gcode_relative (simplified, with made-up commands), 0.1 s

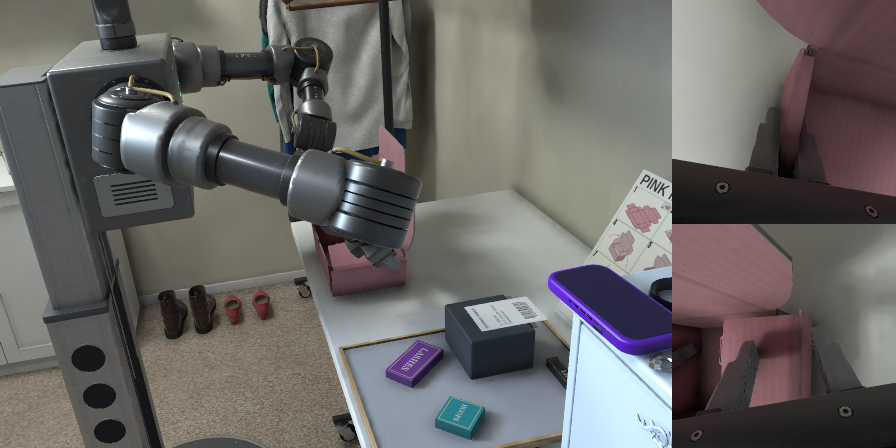R 491 -102 907, 51 47 -72, 19 -88 -43, 48. L 489 146 853, 52 -2 -85, -3 -100 0, 9. Base. Camera 188 -1186 1491, 17 90 -41, 97 -22 -8

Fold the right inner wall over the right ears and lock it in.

T1 G91 G1 X-2.6 Y5.2 Z-2.1 A0.5 B0.1 C-1.8 S47.7
T2 G91 G1 X0.0 Y0.0 Z0.0 A0.0 B0.0 C0.0 S0.0
